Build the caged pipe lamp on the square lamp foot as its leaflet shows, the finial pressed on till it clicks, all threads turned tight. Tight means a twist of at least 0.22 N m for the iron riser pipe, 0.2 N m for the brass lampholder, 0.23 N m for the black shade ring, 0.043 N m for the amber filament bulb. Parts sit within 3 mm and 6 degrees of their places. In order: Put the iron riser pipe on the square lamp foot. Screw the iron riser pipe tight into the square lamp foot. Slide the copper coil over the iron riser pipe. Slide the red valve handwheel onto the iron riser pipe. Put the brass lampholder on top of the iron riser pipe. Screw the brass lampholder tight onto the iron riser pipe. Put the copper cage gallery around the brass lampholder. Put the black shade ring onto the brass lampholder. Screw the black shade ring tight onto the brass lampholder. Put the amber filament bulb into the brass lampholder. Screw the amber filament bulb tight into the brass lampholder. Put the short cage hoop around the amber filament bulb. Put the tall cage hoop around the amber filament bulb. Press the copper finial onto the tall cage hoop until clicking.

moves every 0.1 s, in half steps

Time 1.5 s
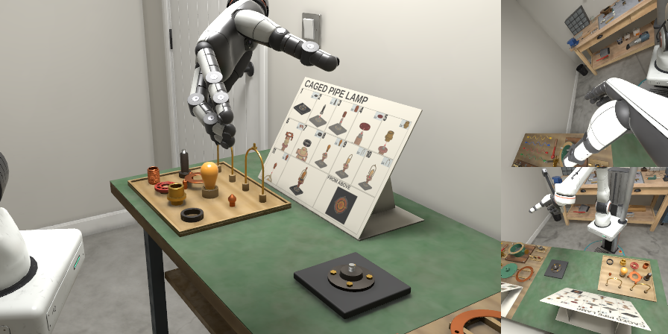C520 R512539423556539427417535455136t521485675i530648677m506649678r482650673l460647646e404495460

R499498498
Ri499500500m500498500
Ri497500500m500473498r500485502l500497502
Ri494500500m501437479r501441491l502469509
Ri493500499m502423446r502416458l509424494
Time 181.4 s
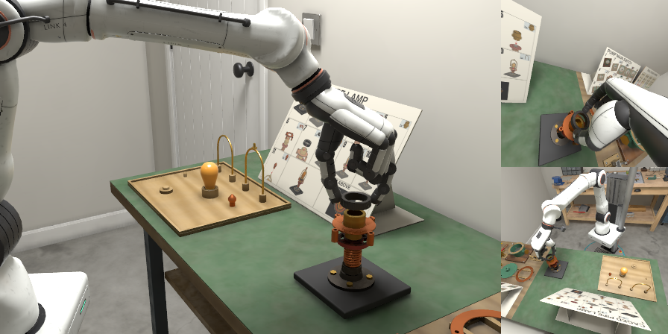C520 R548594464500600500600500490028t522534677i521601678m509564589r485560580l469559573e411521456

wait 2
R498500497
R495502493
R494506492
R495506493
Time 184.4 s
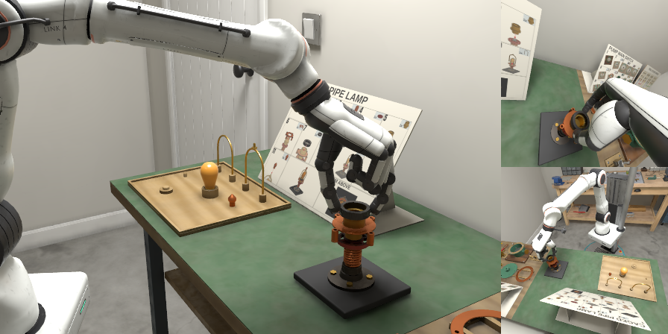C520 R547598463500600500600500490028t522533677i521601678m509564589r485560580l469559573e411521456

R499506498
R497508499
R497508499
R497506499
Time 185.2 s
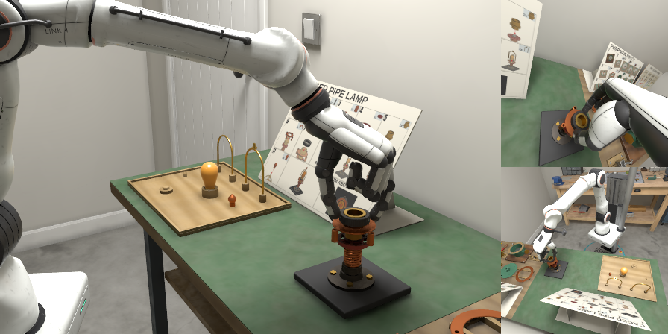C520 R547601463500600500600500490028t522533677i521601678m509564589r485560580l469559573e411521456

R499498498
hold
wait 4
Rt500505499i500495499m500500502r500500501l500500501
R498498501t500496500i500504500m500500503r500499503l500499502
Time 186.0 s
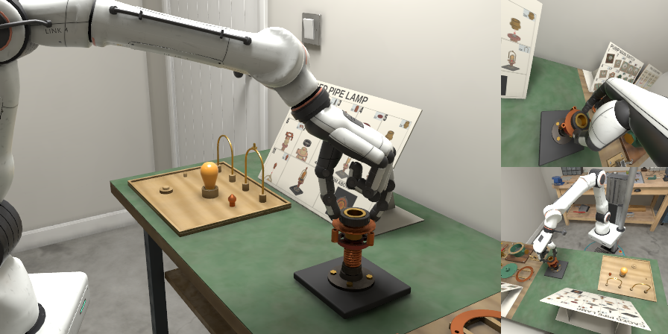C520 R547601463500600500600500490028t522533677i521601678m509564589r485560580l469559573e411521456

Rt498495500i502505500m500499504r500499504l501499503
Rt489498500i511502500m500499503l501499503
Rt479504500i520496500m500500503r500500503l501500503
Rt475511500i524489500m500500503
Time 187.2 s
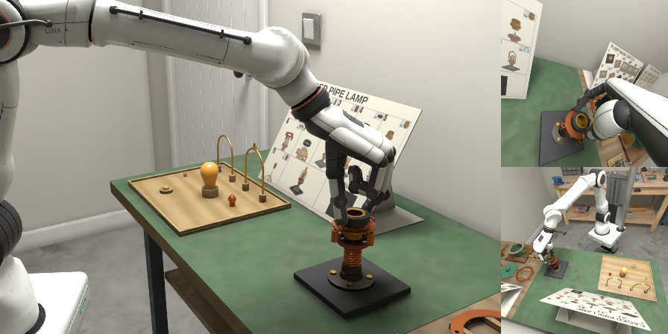C520 R548601463500600500600500490012t497543677i545590678m509564597r486558588l469557579e411521456

Rt515503499i488497498r500500501
R497498499t516504499i487496498l501500501
Rt517506498i488495498
Rt516508498i490493498m500500501
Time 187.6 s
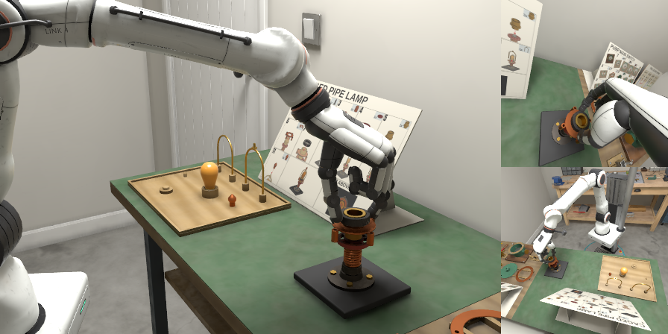C520 R548601463500600500600500490025t511535678i530599678m509564598r486558589l470557580e411521456

Rt513509498i492491498
Rt506499500i495502500
Rt503496500i498504500
Rt501496500i500505500
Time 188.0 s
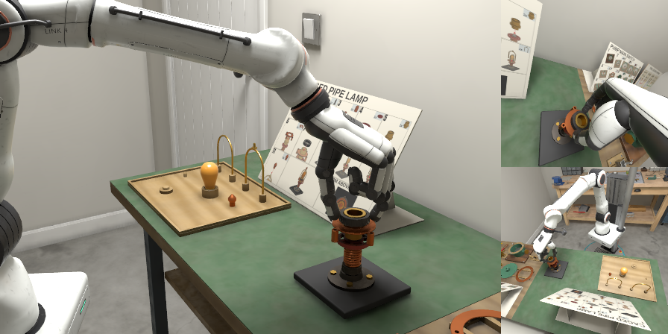C520 R548601463500600500600500490029t521532678i522601678m509563599r486558589l470557580e411521456

Rt494497499i507503499
Rt483502500i517498500
Rt475509500i523491500
Rt477513499i520488500
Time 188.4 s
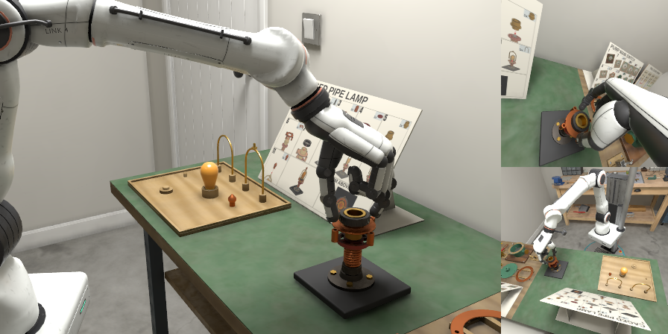C520 R548601463500600500600500490030t505531678i539602678m509564599r486558589l470557580e411521456

Rt489513499i510488500
Rt501512499i500489499
Rt508512500i494489498
Rt510507501i494492498
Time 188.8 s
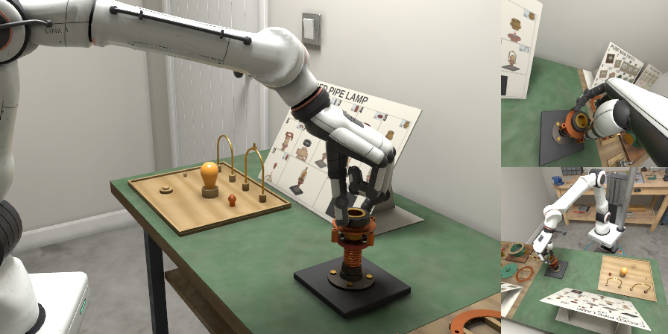C520 R547601463500600500600500490010t495545677i548589678m509564599r486558589l470557580e411521456

Rt509505501i494494498
Rt510504500i493495498
Rt512503500i491496498
Rt514503499i489497498
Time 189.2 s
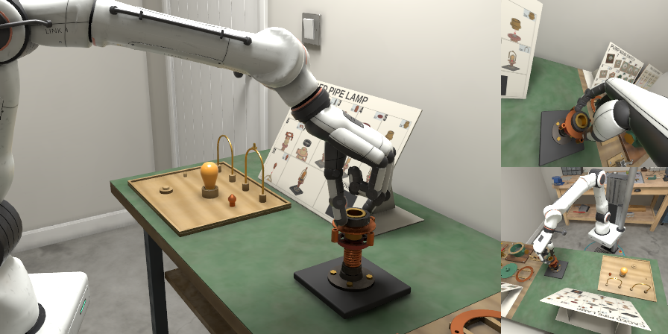C520 R548601463500600500600500490015t499542677i543593678m509564599r486558589l470557580e411521456

Rt516503499i488496498
Rt517505498i487495498
R497498499t517507498i488493498
Rt515509498i491492498
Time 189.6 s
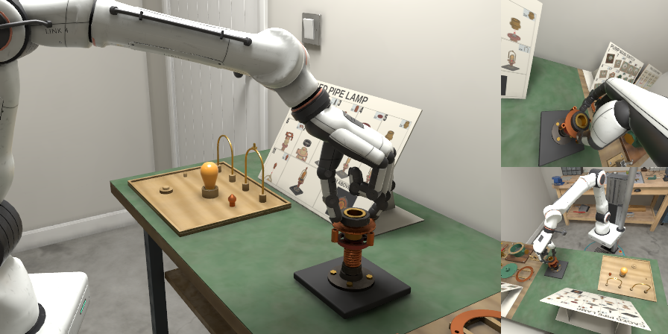C520 R548601463500600500600500490026t511534677i530599678m509564599r486558589l470557580e411521456

Rt508500500i494501500
Rt504498500i497503500
Rt502496500i499505500
Rt498497500i503503500
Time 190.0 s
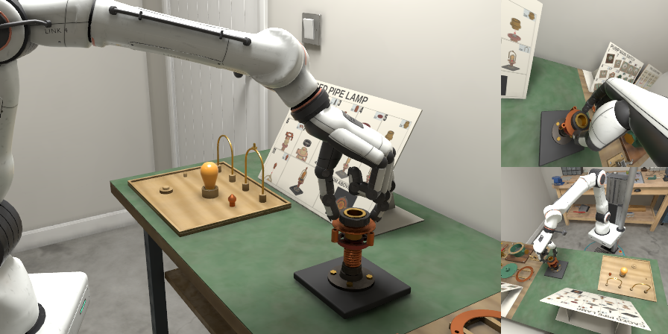C520 R547601463500600500600500490031t521531677i522604678m509564599r486558589l470557580e411521456

Rt487500500i512500500
Rt477506500i521494500
Rt475512499i523488499
Rt484513499i515488500
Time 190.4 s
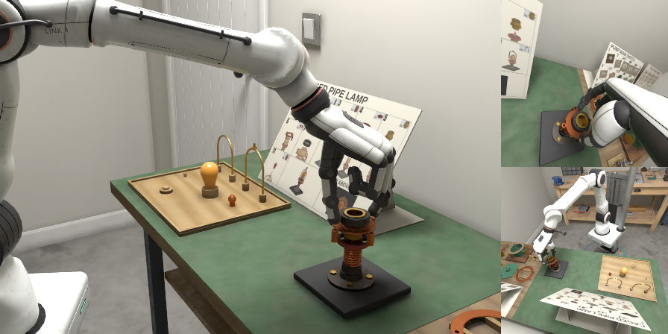C520 R547601463500600500600500490026t499534678i543599678m509564599r486558589l470557580e411521456

Rt496512499i504489499
Rt506512500i496489499
Rt509511500i494489498
Rt509505501i494493499
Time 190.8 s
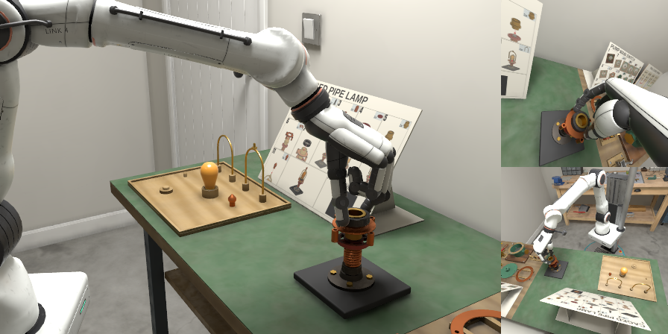C520 R548601463500600500600500490009t495546677i547589678m509564599r486558589l470557580e411521456

Rt510504500i494495498
Rt512503500i492496498
Rt514502500i490497498
Rt515503499i488497498
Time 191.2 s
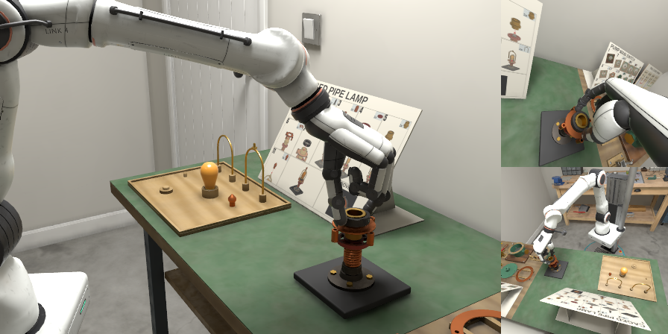C520 R548601463500600500600500490016t501541677i542593678m509564599r486558589l470557580e411521456

Rt517504499i487496498
Rt517506498i488494498
Rt515508498i489493498
Rt512510498i492491498
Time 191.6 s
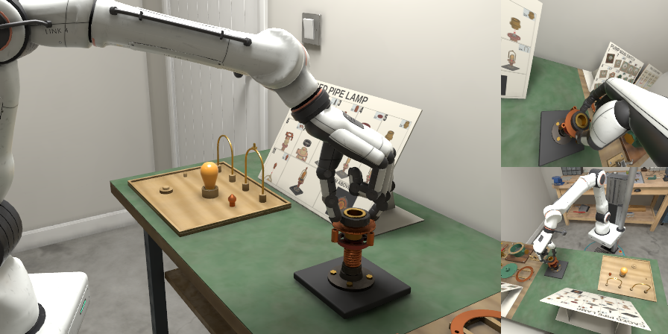C520 R548601463500600500600500490027t516533677i526600678m509564599r486558589l470557580e411521456

Rt505499500i495502500
Rt503496500i499505500
Rt500496500i501505500
Rt492498500i509502500
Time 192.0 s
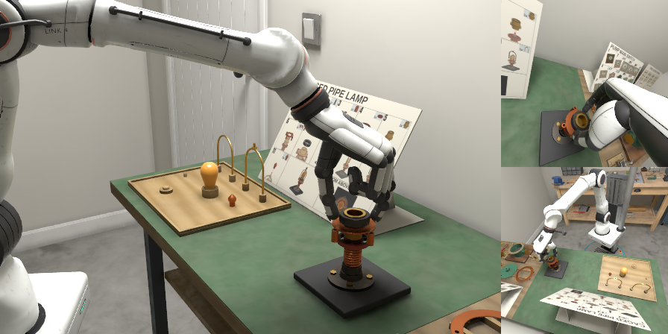C520 R547601463500600500600500490033t521530677i522604678m509564599r486558589l470557580e411521456

Rt481503500i518496500
Rt475510500i524490500
Rt479513499i519488500
Rt491513499i508489499
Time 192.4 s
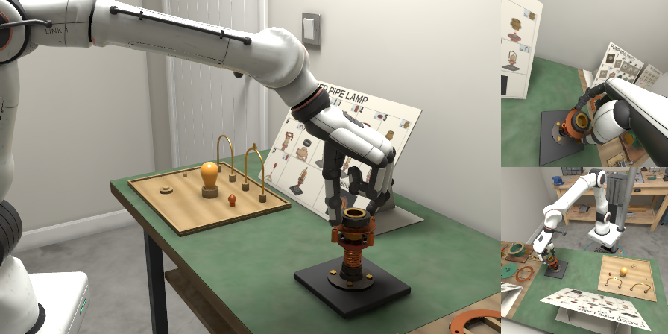C520 R547601463500600500600500490022t495536678i547596678m509564599r486558589l470557580e411521456

Rt503513500i499489499
Rt509512500i494489498
Rt510506501i494492499
Ri493494498
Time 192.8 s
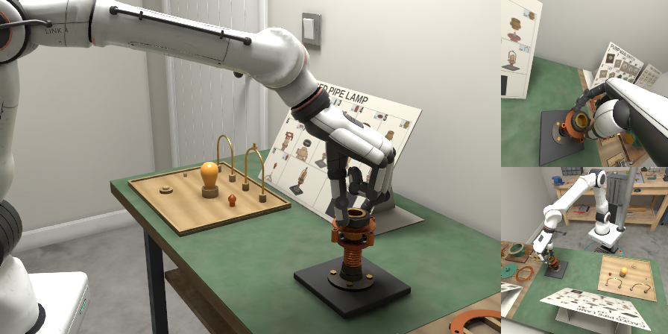C520 R547601463500600500600500490010t495545677i548589678m509564599r486558589l470557580e411521456

Rt511504500i492495498
Rt513503500i491496498
Rt515503499i489496498
Rt517504499i488496498
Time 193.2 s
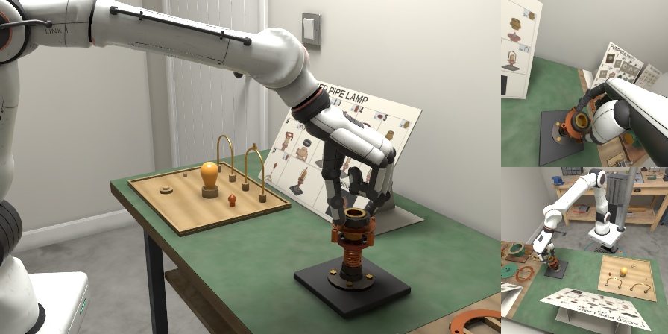C520 R548601463500600500600500490019t502539677i540595679m509564599r486558589l470557580e411521456

R497498499t517505498i487495497
Rt516507498i488493498
Rt514509498i491491498
Rt506499500i494501500
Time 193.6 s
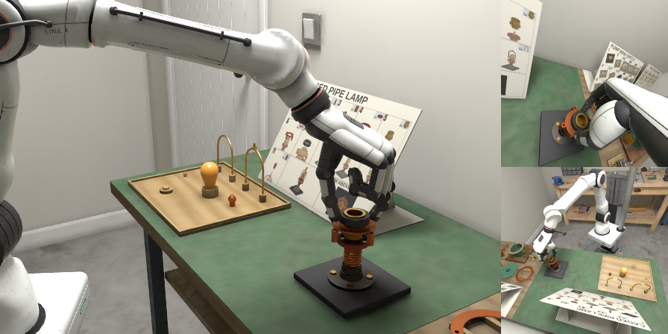C520 R548601463500600500600500490027t519533677i524600678m509564599r486558589l470557580e411521456

Rt503497500i498504500
Rt501495500i499505500
Rt496497500i505503500
Rt485501500i514499500
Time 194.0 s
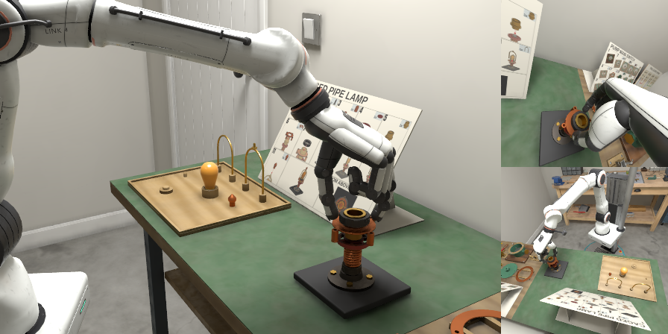C520 R547601463500600500600500490034t520529677i522605678m509564599r486558589l470557580e411521456

Rt476508500i523492500
Rt477513499i523488500
Rt486513499i513488500
Rt499512499i502489499
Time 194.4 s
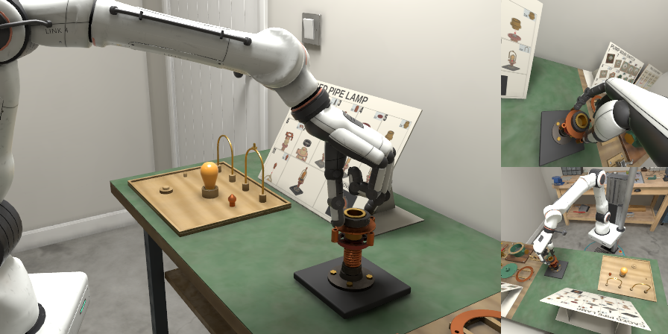C520 R548601463500600500600500490018t493540677i549594678m509564599r486558589l470557580e411521456

Rt506512500i494489498
Rt508510501i493490498
Rt509505501i494494498
Rt510504500i493495498
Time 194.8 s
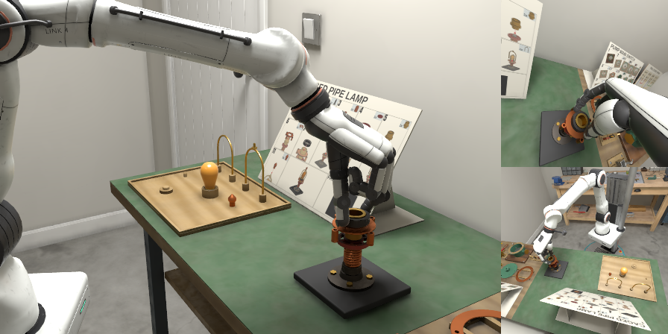C520 R547601463500600500600500490010t495545677i546589678m509564599r486558589l470557580e411521456

Rt513502500i492496498
Rt514502499i490497498
Rt516503499i488497498
Rt517504499i487496498
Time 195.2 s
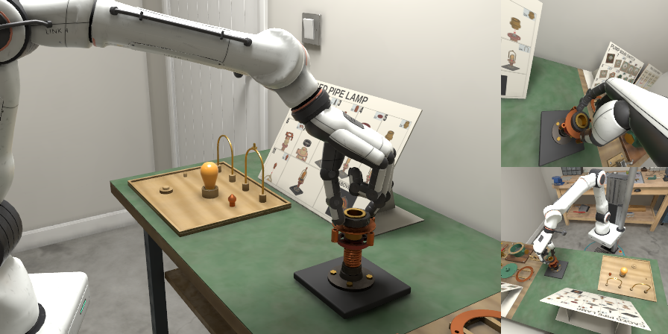C520 R548601463500600500600500490021t505537677i538596678m509564599r486558589l470557580e411521456

Rt517507498i488494498
Rt515509498i490492498
Rt511510498i493491498
Rt504498500i496502500
